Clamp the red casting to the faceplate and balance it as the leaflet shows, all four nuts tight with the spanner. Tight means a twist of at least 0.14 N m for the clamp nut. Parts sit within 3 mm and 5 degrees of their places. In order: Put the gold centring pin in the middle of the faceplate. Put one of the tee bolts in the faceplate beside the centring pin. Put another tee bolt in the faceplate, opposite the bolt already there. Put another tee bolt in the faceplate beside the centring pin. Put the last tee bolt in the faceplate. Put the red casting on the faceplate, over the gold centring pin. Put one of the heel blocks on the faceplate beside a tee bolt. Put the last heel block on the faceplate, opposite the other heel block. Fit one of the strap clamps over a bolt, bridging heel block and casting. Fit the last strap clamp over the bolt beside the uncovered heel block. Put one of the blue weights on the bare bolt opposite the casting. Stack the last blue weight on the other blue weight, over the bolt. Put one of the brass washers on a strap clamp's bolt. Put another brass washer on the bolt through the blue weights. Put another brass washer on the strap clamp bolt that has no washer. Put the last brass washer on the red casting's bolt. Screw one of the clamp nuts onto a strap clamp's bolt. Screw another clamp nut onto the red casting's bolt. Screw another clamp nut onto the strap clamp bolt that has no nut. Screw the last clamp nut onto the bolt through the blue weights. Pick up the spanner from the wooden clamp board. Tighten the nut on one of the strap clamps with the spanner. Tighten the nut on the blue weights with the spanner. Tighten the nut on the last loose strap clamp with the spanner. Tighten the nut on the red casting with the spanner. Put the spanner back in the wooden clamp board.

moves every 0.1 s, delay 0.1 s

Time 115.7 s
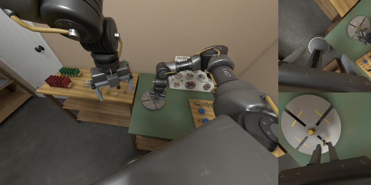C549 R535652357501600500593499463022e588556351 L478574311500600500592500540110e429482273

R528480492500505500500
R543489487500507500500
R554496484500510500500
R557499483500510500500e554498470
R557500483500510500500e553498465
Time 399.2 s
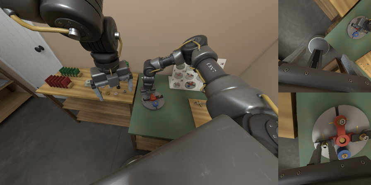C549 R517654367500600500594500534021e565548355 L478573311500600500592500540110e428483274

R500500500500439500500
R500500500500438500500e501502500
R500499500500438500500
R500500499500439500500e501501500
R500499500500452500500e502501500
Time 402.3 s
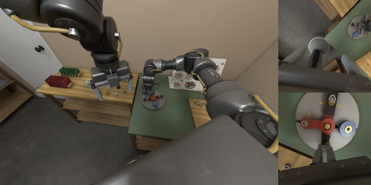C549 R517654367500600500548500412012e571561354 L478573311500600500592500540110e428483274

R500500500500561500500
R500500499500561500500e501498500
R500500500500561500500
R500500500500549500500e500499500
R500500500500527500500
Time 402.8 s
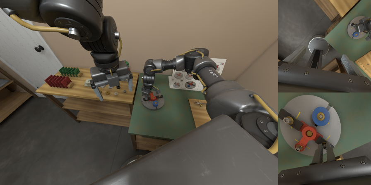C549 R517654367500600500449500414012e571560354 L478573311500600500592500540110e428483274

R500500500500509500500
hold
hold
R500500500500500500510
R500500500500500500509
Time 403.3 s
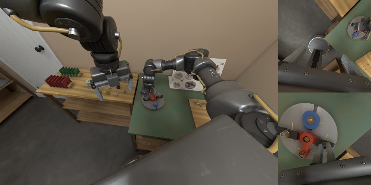C549 R517654367500600500429500429012e571561354 L478573311500600500592500540110e428483274

hold
hold
R500499500500496500500
R500499500500476500500
R500499500500455500500
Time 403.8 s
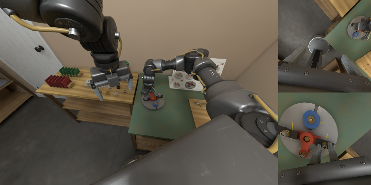C549 R517654367500600500433500426021e571561354 L478573311500600500592500540110e428483274

R499500499501442500500
R500500499501440500500e495489502
R500500500500439500500
R500499500500439500500
R500500500500438500500
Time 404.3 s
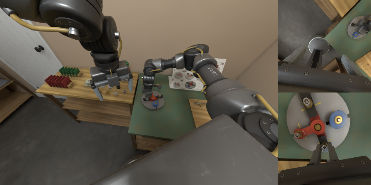C549 R517654367500600500513500401021e570556355 L478573311500600500592500540110e428483274

R499500500500438500500e493487501
R500500500500439500500
R500499500500439500500
R500499499500439500500
R500500500500439500500
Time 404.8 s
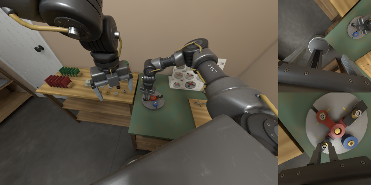C549 R517654367500600500596500472021e567551355 L478573311500600500592500540110e428483274

R500500500500439500500e494488501
R500500500500439500500e498494501
R500499500500439500500
R500500500500439500500e501502500
R500499500500439501500
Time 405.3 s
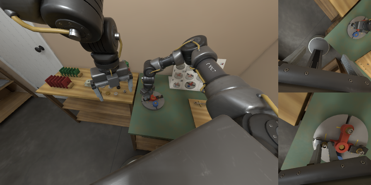C549 R517654367500600500572500569021e565548355 L478574311500600500592500540110e428483274

R500500499500439500500e501502500
R500499500500438500500
R500501499500443500500e499500500
R500500500500462500500
R500500500500484500500
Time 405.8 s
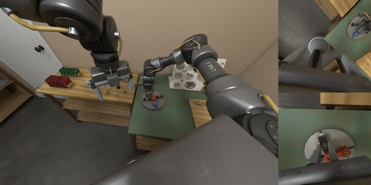C549 R517654367500600500481500598021e565547355 L478573311500600500592500540110e428483274

hold
R500500500500500500479
hold
hold
hold
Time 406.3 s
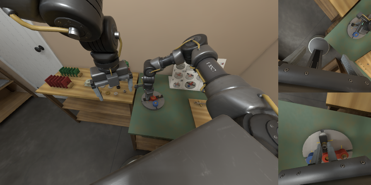C549 R517654367500600500474500597013e565547355 L478573311500600500592500540110e428483274

hold
hold
R500500500500504500500
R500500500500523500500
R500500500500545500500
R500500500500558500500
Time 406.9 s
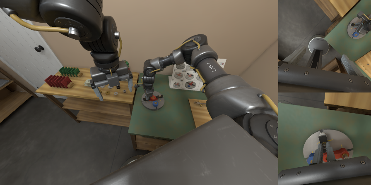C549 R517654367500600500485500599012e565548355 L478573311500600500592500540110e428483274

R500500500500561500500
R500500500500562500500
R500500500500561500500
R500500500501562500500
R500500500501561500500e505510499
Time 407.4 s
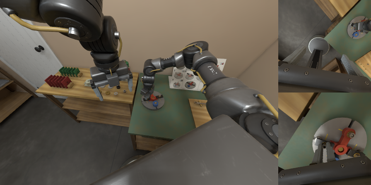C549 R517654367500600499576500565012e569554355 L478573311500600500592500540110e428483274

R499500500500561500500
R499500500500561500500
R500500500500561500500e503507499
R500500500500561500500
R500500500500561500500
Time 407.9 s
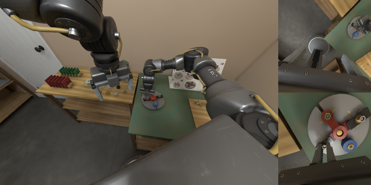C549 R517654367500600500594500466012e571559354 L478573311500600500592500540110e428483274

R500500500500561500500e500501500
R500500500500561500500
R500500499500561500500e497498501
R500500499500561500500e500499500
R500500499499561500500
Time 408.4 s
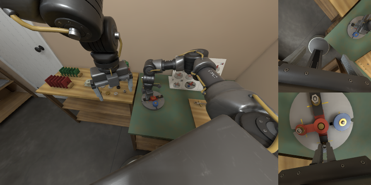C549 R517654367500600500528500404012e571561354 L478573311500600500592500540110e428483274

R500500499499562500500e500498500
R500500500500557500500
R500500500500538500500
hold
hold
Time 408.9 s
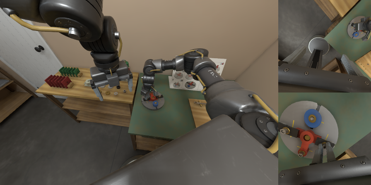C549 R517654367500600501432500427012e571561354 L478573311500600500592500540110e428483274

hold
R500500499500500500510
R500500499500500500509
hold
hold
R500499500500496500500
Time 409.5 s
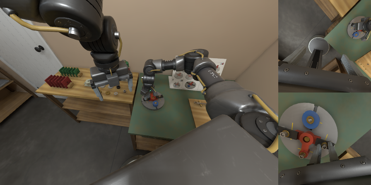C549 R517654367500600500430500429021e571561354 L478573311500600500592500540110e428483274

R500499500500477500500e498493501
R500500500500455500500
R499500500500442500500
R500500500500439500500
R500499500500439500500e494488502
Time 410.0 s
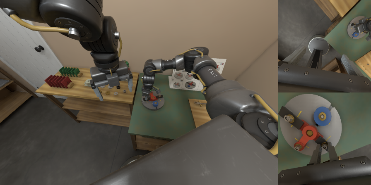C549 R517654367500600500473500404021e570559354 L478573311500600500592500540110e428483274

R500500499500440500500
R500499500500439500500
R500500499500439500500
R499499500500438500500e493487501
R500500500500439500500
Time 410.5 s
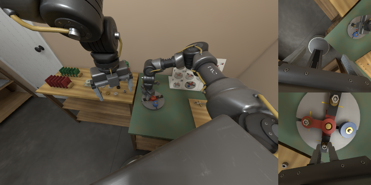C549 R517654367500600500569500428021e568554355 L478573311500600500592500540110e428483274

R500499500500440500500
R500500500500439500500
R500500500500438500500
R500500500500439500500
R500499500500439501500e501497500
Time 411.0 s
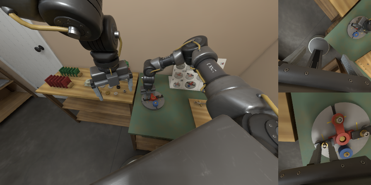C549 R517654367500600500597500523021e565548355 L478573311500600500592500540110e428483274

R500500500500439501500e504503500
R500500499500439500500
R500500500500439500500e499501500
R500499500500439500500
R501500500500443500500e502502500
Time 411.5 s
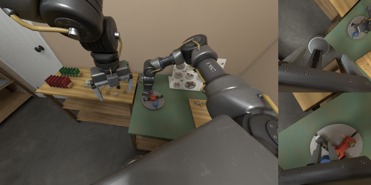C549 R517654367500600500528500596021e565548355 L478573311500600500592500540110e428483274

R500500500500462500500
R500501499500484500500
hold
R500499500500500500479
R500499500500500500500
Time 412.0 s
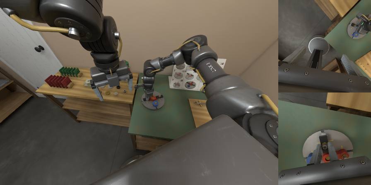C549 R517654367500600500474500597021e565548355 L478573311500600500592500540110e428483274

hold
hold
hold
hold
R500500500500504500500
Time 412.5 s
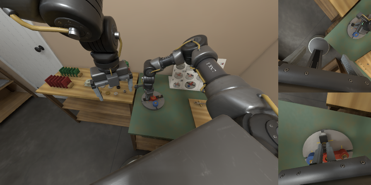C549 R517654367500600500474500597012e565548355 L478573311500600500592500540110e428483274

R500500500500523500500
R500500500500545500500
R500500500500558500500
R500500500500561500500
R500500500500561500500
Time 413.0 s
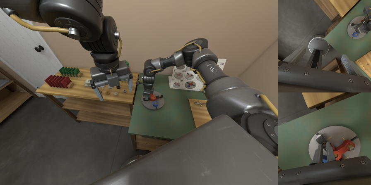C549 R517654367500600500533500594012e567551355 L478573311500600500592500540110e428483274

R500500500500561500500
R500500500500561500500
R500500499500562500500
R500500499500562499500
R500500499500561499500e501509499
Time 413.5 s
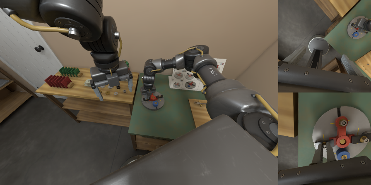C549 R517654367499600500596501528012e570557354 L478573311500600500592500540110e428483274

R500500499500561500500
R500500499500561500500
R500500499499562500500e500499500
R500500500499562500500
R500500500500561500500e497499501
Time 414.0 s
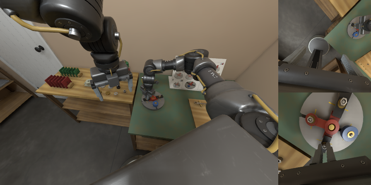C549 R517654367500600500565500424012e571561354 L478573311500600500592500540110e428483274

R500500499500561500500e497499501
R500500499500561500500
R500500499499561500500e499500500
R500500499499561500500e499499500
R500500500499558500500
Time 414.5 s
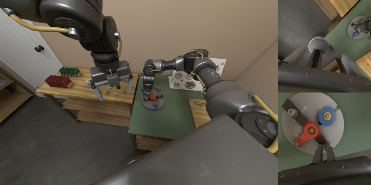C549 R517654367500600500467500406012e571561354 L478573311500600500592500540110e428483274

R500500499500539500500
hold
hold
hold
R500500500499500500510
R500500500499500500509
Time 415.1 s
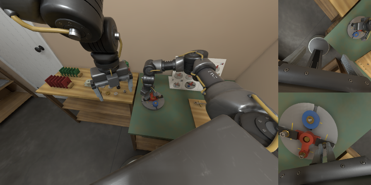C549 R517655367500600500430500429012e571562354 L478574311500600500592500540110e428483274

R500500500500500500500
hold
hold
hold
hold
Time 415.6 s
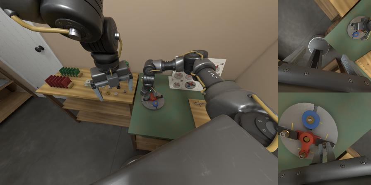C549 R517655367500600500430500429012e571562354 L478574311500600500592500540110e428483274

hold
R500500499500496500500
R500500499500477500500
R500499500500455500500e496490502
R499499500500442500500
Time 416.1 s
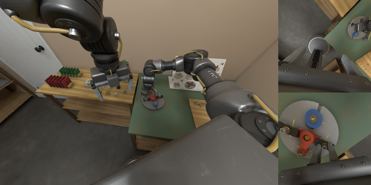C549 R517655367500600500438500422021e571562354 L478573311500600500592500540110e428483274

R500499500500439500500
R500500500500439500500
R500500500500439500500e496489501
R500500500500439500500
R500499500500439500500
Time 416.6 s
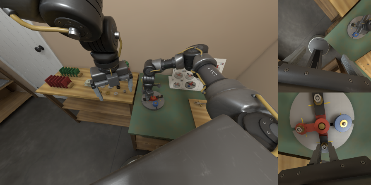C549 R517654367500600500534500406021e569557355 L478573311500600500592500540110e428483274

R500500499500439500500e494487501
R499500500500439500500
R500500500500438500500
R500500500500439500500
R500499500500438500500
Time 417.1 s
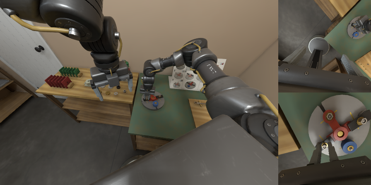C549 R517654367500600500600500493021e566551355 L478573311500600500592500540110e428483274

R500499500500439500500
R500500500500439500500e500496501
R500500500500440500500e501501500
R500500500500440500500
R500500500500438500500e499498500
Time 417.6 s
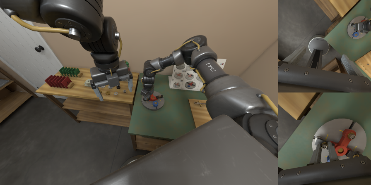C549 R517654367500600500557500582021e565548355 L478573311500600500592500540110e428483274

R500499500500439501500e503500500
R500500499500443500500
R500500500500462500500
hold
hold
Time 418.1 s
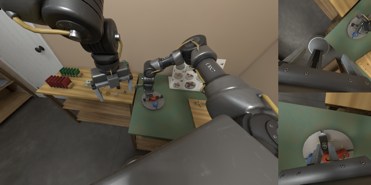C549 R517655367500600500477500597021e564548355 L478574311500600500592500540110e428483274

R500500500500500500497
R500500499500500500496
hold
hold
R500499500500500500497
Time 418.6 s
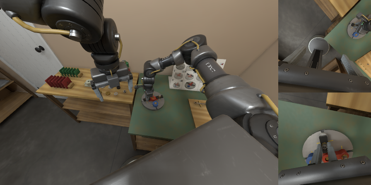C549 R517655367500600500474500597017e564548355 L478574311500600500592500540110e428483274

hold
R500500500500500500497
R500500500
R500500500500504500500
R500500500500521500500
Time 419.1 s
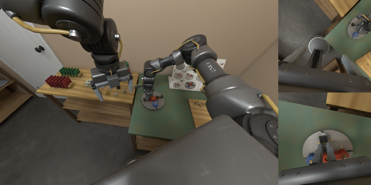C549 R517655367500600500474500597013e564548355 L478574311500600500592500540110e428483274

R500500500500540500500
R500500500500553500500
R500500500500556500500
R500500500500556500500
R500500499500555500500
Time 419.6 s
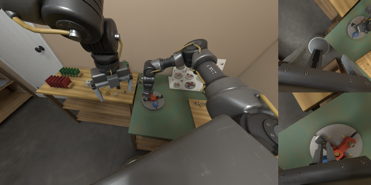C549 R517655367500600500538500593013e567552355 L478574311500600500592500540110e428483274

R500500500500555500500
R500500500500555500500e502508500
R500500500500556500500
R500500499500556500500
R500500500500555500500
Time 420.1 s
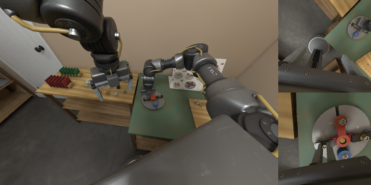C549 R517654367500600500599500514013e569556355 L478573311500600500592500540110e428483274

R500500500500555500500
R500500500500556500500e503506499
R500500500500556500500
R500500500500555500500
R500500500500555500500e499503500
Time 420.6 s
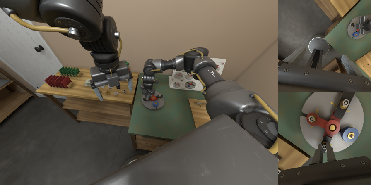C549 R517654367500600500576500435013e571560354 L478573311500600500592500540110e428483274

R500500500500556500500e500498500
R500500499500556500500
R500500499500556500500e500500500
R500500499500552500500
R500500500500534500500e500499500
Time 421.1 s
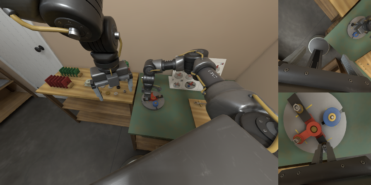C549 R517654367500600500482500402013e571561354 L478573311500600500592500540110e428483274

hold
R500500499499503500500
hold
hold
R500500499500510500500
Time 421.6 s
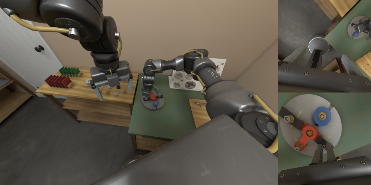C549 R517654367500600500461500408013e571561354 L478573311500600500592500540110e428483274

R499500499500520500500
R499500499500526500500e500499500
R500500500500527500500e498494501
R500500499500527500500
R500500499500527500500
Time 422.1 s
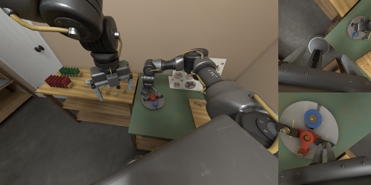C549 R517654367500600500431500427013e571561354 L478573311500600500592500540110e428483274

R500500499500526500500
R500500499500527500500
R499500499500527500500 L500500499
R499500499500526500500e502502499
R499500499500520500500
